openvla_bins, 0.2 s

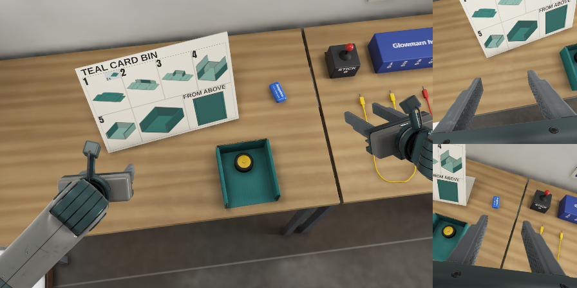R 324 -67 982, -22 -35 91, 95 -30 11, 56. L -230 60 973, -4 -16 99, 100 -6 3, 74. Base. Camera 2096, 0 -35 -94

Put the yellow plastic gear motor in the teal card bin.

127 128 128 128 128 128 112 127 128 128 128 128 128 148 157 153 122
